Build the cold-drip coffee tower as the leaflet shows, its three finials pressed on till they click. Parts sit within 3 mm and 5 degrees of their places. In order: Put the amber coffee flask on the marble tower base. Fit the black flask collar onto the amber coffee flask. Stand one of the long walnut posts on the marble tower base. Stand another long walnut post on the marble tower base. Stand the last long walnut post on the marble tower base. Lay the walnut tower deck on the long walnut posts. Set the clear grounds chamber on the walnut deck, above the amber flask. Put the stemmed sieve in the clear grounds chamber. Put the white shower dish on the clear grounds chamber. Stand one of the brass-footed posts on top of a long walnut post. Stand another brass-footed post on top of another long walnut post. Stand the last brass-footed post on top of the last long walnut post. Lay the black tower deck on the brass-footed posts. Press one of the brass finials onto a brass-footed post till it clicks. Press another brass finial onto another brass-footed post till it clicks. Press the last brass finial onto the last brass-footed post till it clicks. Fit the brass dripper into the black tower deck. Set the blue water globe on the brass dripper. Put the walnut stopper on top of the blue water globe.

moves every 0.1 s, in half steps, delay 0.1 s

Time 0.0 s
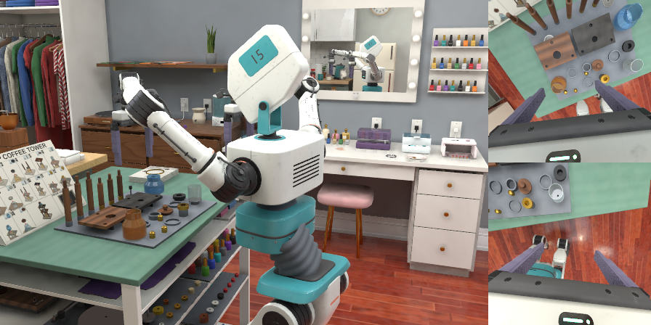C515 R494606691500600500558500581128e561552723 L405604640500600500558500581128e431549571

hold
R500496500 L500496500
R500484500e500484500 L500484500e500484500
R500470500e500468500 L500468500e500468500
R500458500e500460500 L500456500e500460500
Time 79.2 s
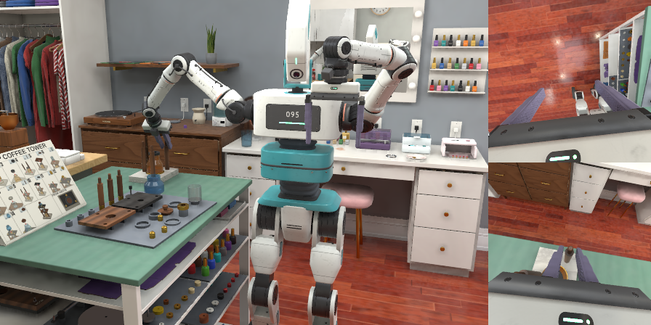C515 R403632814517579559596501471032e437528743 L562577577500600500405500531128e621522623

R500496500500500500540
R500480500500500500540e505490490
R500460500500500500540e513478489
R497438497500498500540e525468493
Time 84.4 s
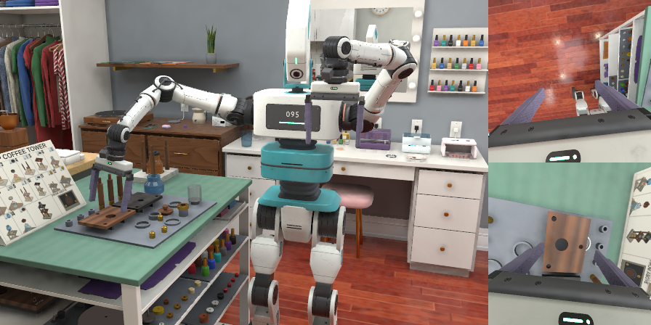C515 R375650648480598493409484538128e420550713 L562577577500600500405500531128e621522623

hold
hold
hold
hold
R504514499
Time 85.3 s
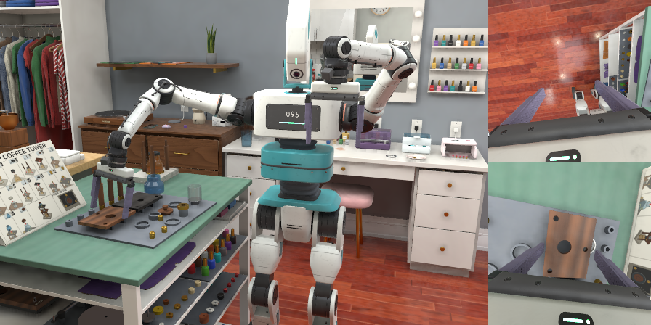C515 R376656647481598492409485538128e419553711 L562577577500600500405500531128e621522623

R496522501
R498510501
hold
hold
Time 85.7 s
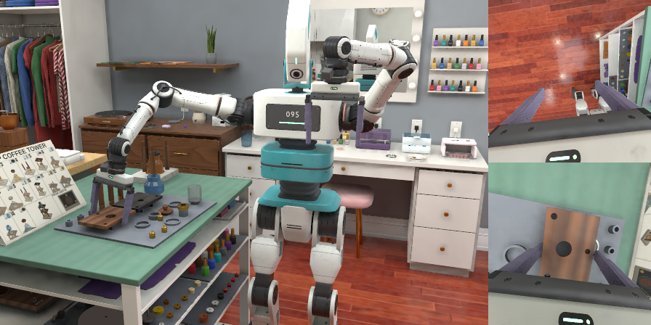C515 R376662648481598492409485538128e419555709 L562577577500600500405500531128e621522623

R500500500500500500487
hold
hold
hold
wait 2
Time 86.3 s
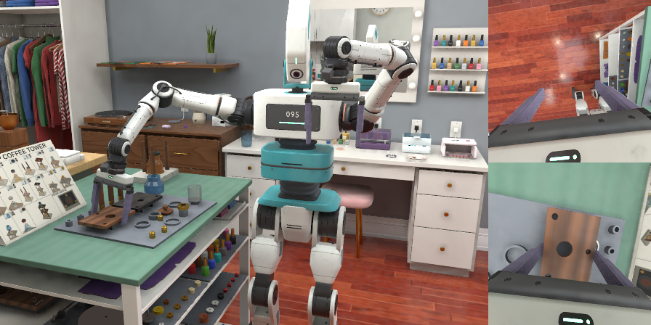C515 R376662648481598492409485538122e419555709 L562577577500600500405500531128e621522623

hold
R500500500500500500492
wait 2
R500484500
R500464500
R500440506500502500500e505474521
R497422516500504500500e507468533
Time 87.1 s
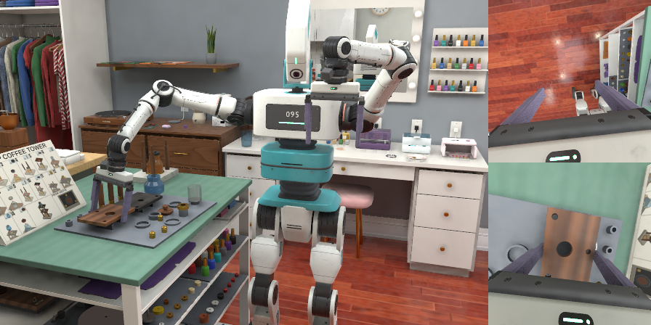C515 R376659648481598492409485538122e419554711 L562577577500600500405500531128e621522623

R493412534500506500500
R490414556500512500500
R493420570502514499500e513484574
R493426577502516499500e519478567
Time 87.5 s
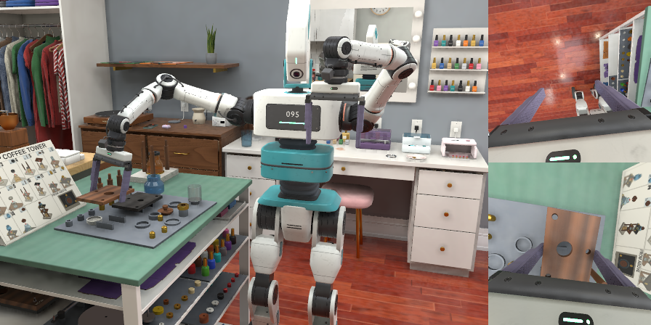C515 R374640655480598492411485543122e421549723 L562577577500600500405500531128e621522623

R495430582502518499500e526470563
R499432587502518499500e534460560
R500436593503520501500e541452556
R504438596502520499500e548450553
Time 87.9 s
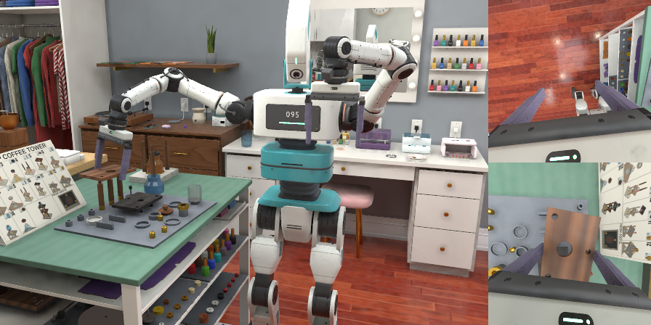C515 R373624672479598494417486554122e426542738 L562577577500600500405500531128e621522623

R509442594502520499500
R513446593502520499500
R512458583502520499500
R513470569502516499500
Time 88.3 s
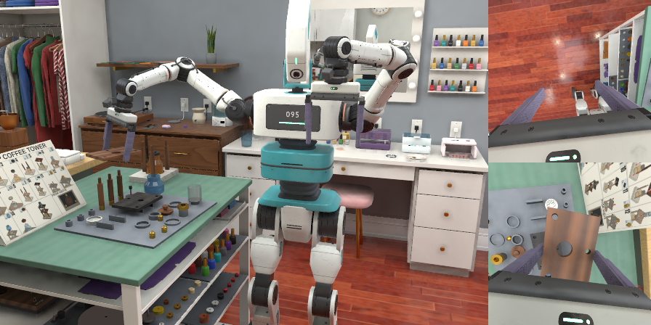C515 R374613690479598497425485564122e437533751 L562577577500600500405500531128e621522623

R510488547502510499500
R507502527502506499500
R502504512
hold
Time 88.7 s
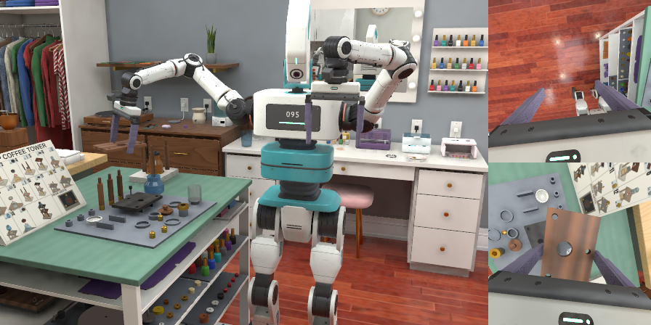C515 R377608704479598500432485572122e443530757 L562577577500600500405500531128e621522623

hold
hold
B497500500
B488500499
B473500499
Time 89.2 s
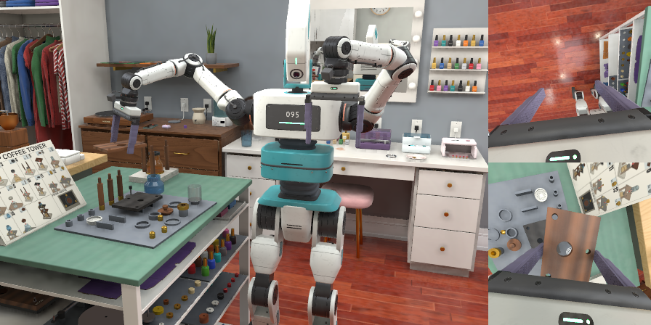C515 R377608705479598501432485572122e443530757 L562577577500600500405500531128e621522623

B459500498
B449500498
R501498504 B444500498
B443500497
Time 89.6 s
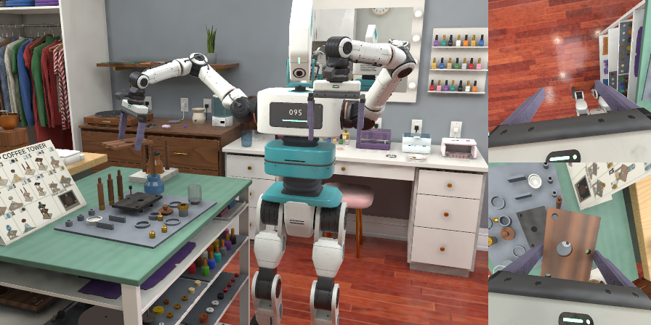C515 R382608721479598501433485572122e449530773 L567577593500600500405500532128e625522639

B446500497
B453500498
B464500499
B478500499
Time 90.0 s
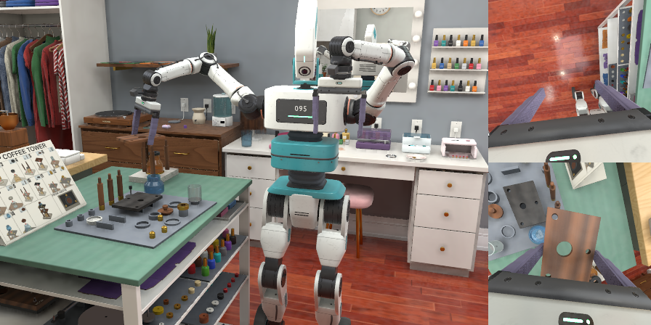C515 R390608746479598501433485573122e457530797 L574577616500600500405500532128e632522661

hold
hold
hold
hold
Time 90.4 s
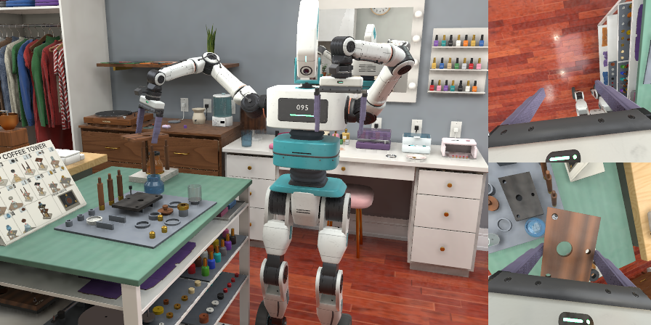C515 R391608751479598501433485573122e459530802 L575577621500600500405500533128e634522666

hold
hold
hold
hold
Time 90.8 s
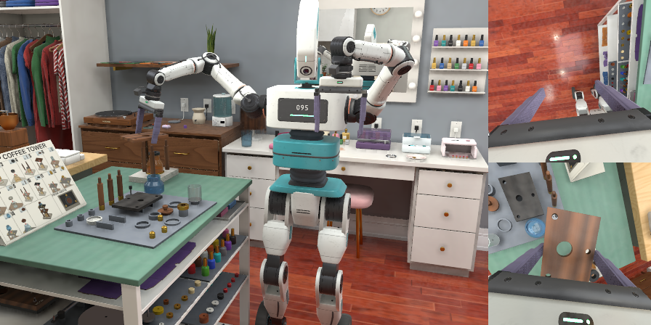C515 R391608751479598501433485573122e459530802 L575577621500600500405500533128e634522666

hold
R500488513500496500500
R498480530500492500500
R495482559500486500500
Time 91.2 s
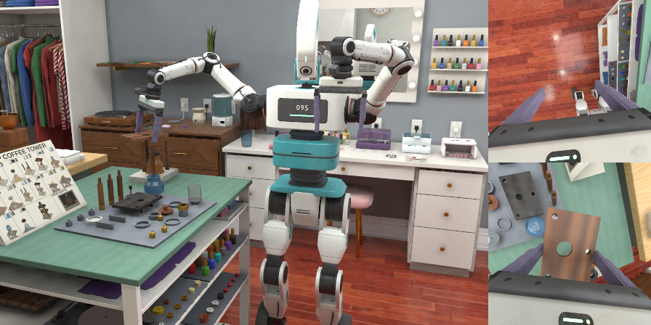C515 R391607753479598501432485571122e459530803 L575577621500600500405500533128e634522666

R493490585500478500500
R494500597500474500500
R493508602501474502500
R493516602501474502500
